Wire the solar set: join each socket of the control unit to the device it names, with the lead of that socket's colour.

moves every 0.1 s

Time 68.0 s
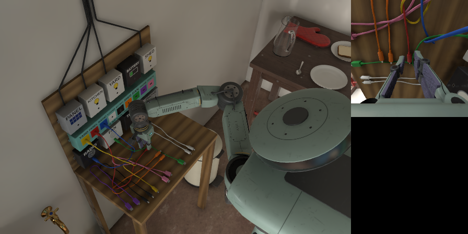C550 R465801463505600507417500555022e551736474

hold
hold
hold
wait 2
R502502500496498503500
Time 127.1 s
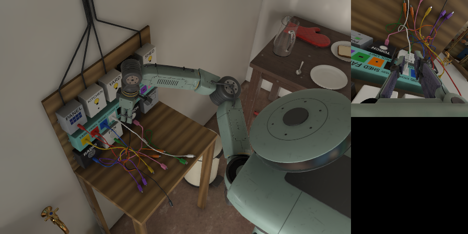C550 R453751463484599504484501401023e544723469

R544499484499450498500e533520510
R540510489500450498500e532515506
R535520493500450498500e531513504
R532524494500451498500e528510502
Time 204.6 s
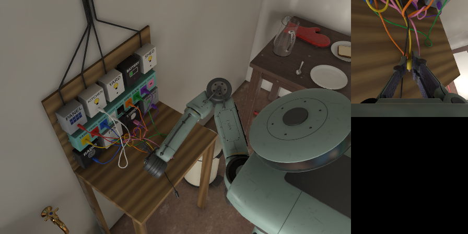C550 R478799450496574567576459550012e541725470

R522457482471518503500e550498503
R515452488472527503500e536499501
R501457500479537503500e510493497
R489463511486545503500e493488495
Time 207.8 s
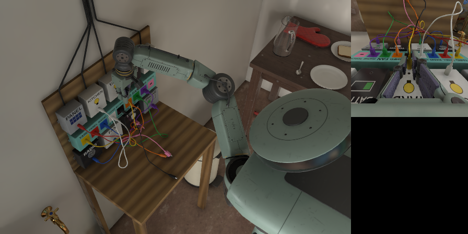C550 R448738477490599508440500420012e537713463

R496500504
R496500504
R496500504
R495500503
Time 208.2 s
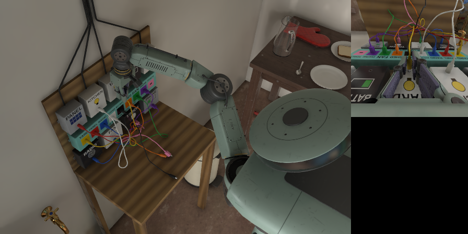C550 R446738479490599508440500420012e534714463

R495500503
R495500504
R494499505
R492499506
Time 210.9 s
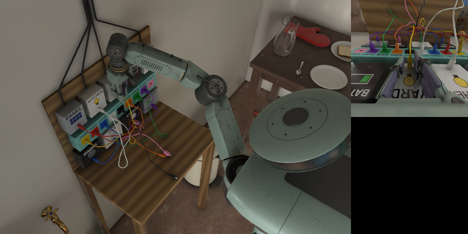C550 R444737480492599507440501420023e530714461

R501496499500499500500
R504488496500497501500
R511486491499489500500
R522495485499474498500
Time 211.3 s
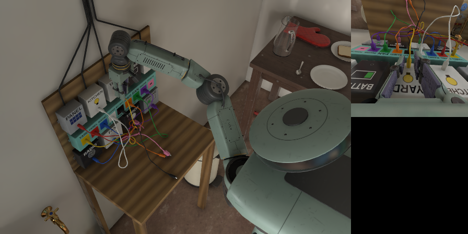C550 R446734479491599506446500416023e531713461

R530507482498461495500e526508511
R532515482499456494500e526512512
R531520482499454492500e521515512
R527523484500453492500e516517511
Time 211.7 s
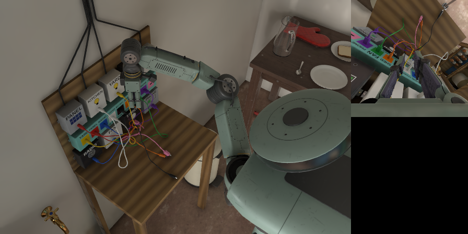C550 R460739471498600501509501400023e541717466

R524525487501453492500e514515509
R523526488502453492500e518510506
R523526489503453493500e522503503
R522526490504453494500e525501502
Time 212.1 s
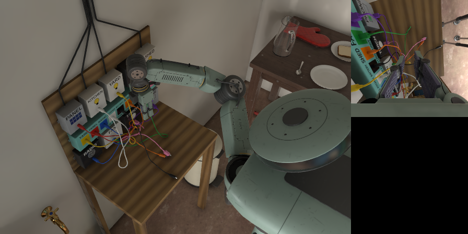C550 R470750466505600507569501427023e548721469

R521527491505453496500e527502502
R520527490505453497500e527510504
R520527490506453497500e530510503
R520527490506453498500e533510501
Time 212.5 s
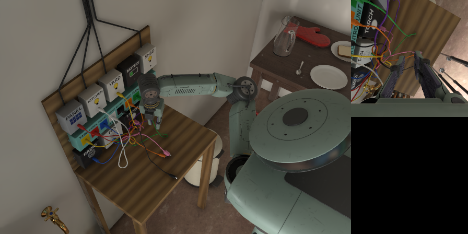C550 R478761462501598518599501486023e560724470

R520528490506453499500e535519503
R519528490505454500500e540518500
R519529490505453501500e544522498
R519528490505454502500e544533498
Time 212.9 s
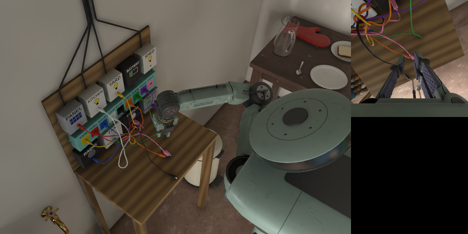C550 R486773458486596522587501550023e576731470

R519529490505453504500e544548497
R519530490504453505500e545558493
R514534494503459504500e537558491
R503541501502471503500
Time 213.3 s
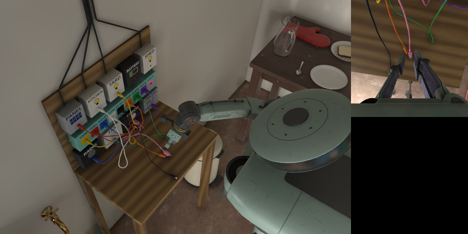C550 R492786455468594514543501590023e594753468

R494542506501483501500
R491534506500492500500
R493521505
R497510503
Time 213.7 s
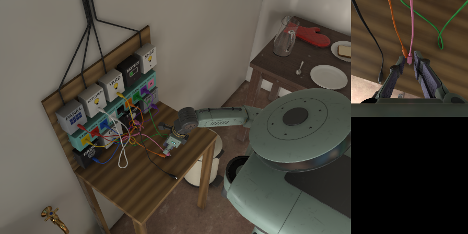C550 R489798457466594510533501594023e595765467

hold
hold
hold
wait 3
R497507501498502498500
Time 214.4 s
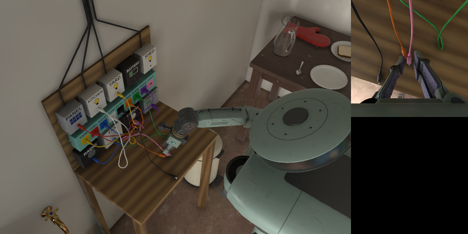C550 R489798457467594511533501594023e595765467

R495514503496503496500
R494517503e491502504
R495516503499501499500e495502501
R497510501e498502500
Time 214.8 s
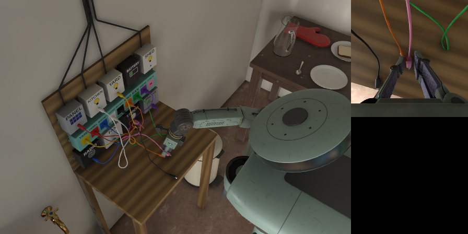C550 R487805458470595508536503593023e592766469

hold
hold
hold
hold
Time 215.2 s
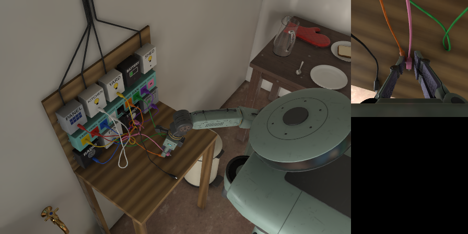C550 R487806458470595508536503593023e592766469

R500500500500500500477
hold
hold
hold
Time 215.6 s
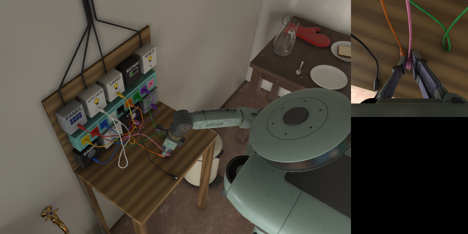C550 R487806458470595508536503593013e592766469

hold
hold
hold
hold
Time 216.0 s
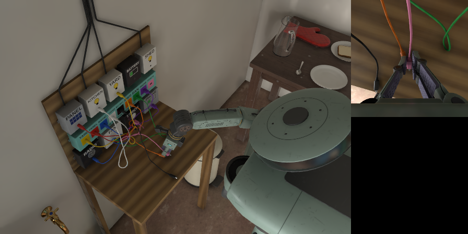C550 R487806458470595508536503593012e592766469

hold
hold
R500489500
R501476500
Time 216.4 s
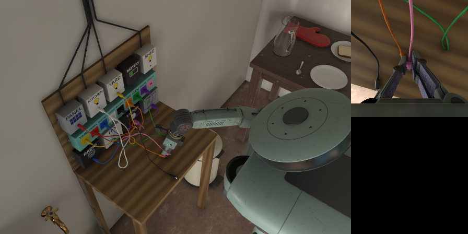C550 R487803458470595508536503593012e592766469

R505462496
R510454493500501499500
R512446493500508498500e499464501
R512447497499516496500e495454500
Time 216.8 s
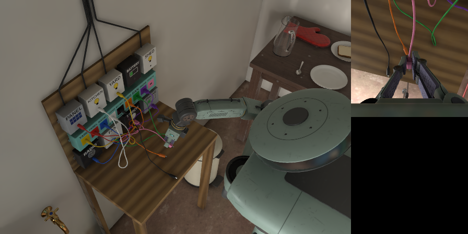C550 R490786456471595510540502592012e591756469

R509460504498529494500e489449499
R506475511497541492500e483450499
R504486515496547491500e478454498
R503489516495548491500e478460497
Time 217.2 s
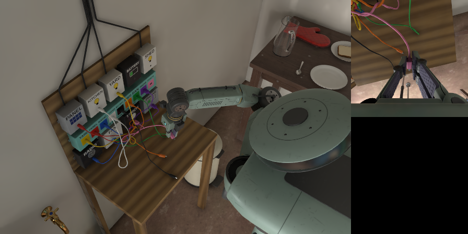C550 R493773460492598516584498554012e585736469

R503490515494548492500e481468497
R503490514493548494500e484473496
R504490514491548495500e489478495
R503490514491547497500e493483495
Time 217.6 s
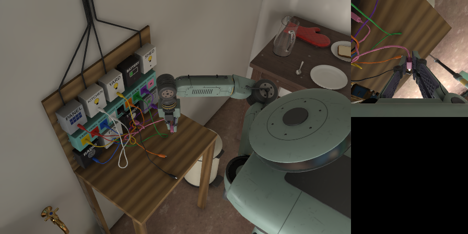C550 R495769466508600504599492490012e579724467

R503489514491548499500e498488495
R502489514491548500500e503490495
R502490514490547502500e508493494
R501490514490547503500
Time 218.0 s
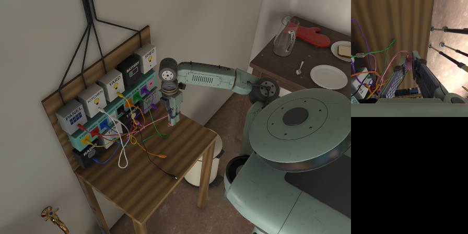C550 R495765472504599485571487431012e579720465

R501490515491548505500e517509498
R502489515492547506500
R502490517491548506500
R502491518487546506500e521517498
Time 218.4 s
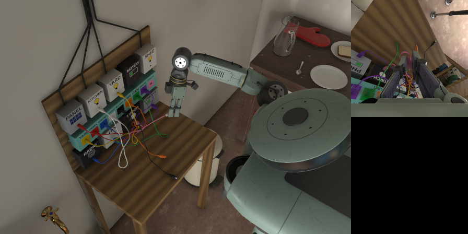C550 R496761478484596476515479403012e587722463

R502494521476538505500
R503497525466531506500
R503499528459525508500e499539513
R502500527459522511500e501545511
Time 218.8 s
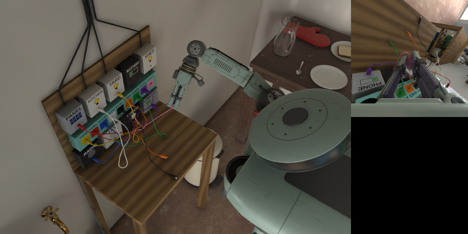C550 R497759488459573446480435427012e590736467

R502499527459521515500e502555510
R502499528461521518500
R501500530466523520500
R498502531472526520500e505596489
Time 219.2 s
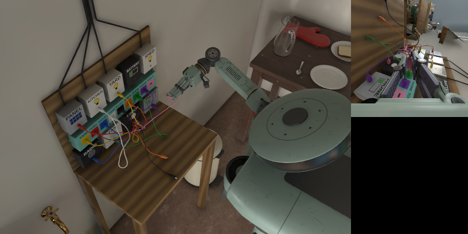C550 R497759500427527437486404476012e593759469

R488506533480522516500e484594492
R476513536485517512500e466573497
R469515532492508506500e462529506
R468514526496502503500e462502513
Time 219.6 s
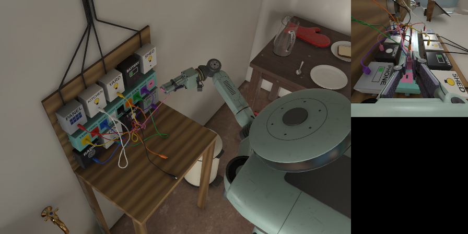C550 R487764513414505449497400496012e583787468

R473509521497495502500
R479506515497491503500
R488502508498492502500
R495500502
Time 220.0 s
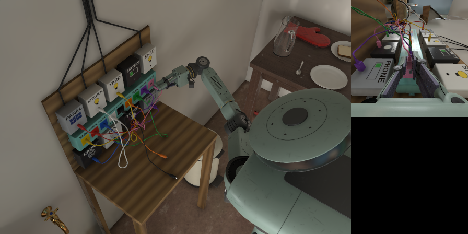C550 R480767518420500441500400500012e566781473

hold
hold
hold
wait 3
R499499501500501500500
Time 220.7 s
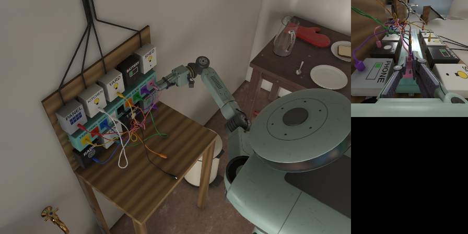C550 R480767518420500440500400500012e565781473

R498499503501503500500
R497499504501504499500
R496499504501504499500
R496499504501504499500
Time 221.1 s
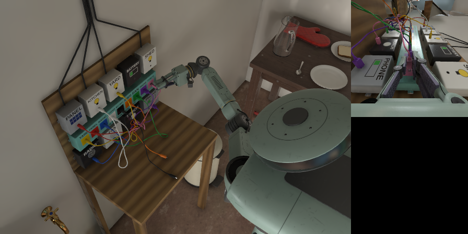C550 R479766520417502445499400498012e567781473

R496500504501504499500
R496500504
R495500504500500500500
R494500506499498501500
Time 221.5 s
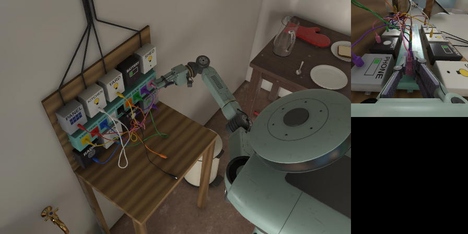C550 R478766520417503445498400498012e567781473

R492501507499498501500
R490501508499498501500
R488501508499498501500
R499502501500501500500
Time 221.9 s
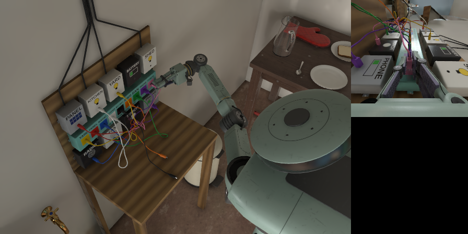C550 R478766520421501439499400499012e560777475

R499501500500504500500
hold
hold
hold
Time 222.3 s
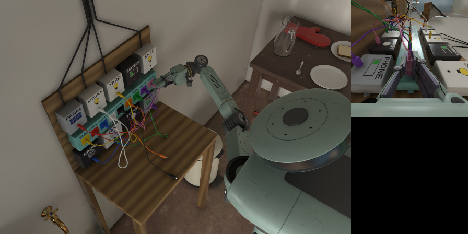C550 R478766520418501442499400499012e563779474

hold
R502500497500501500500
R505500495
R506500495
hold
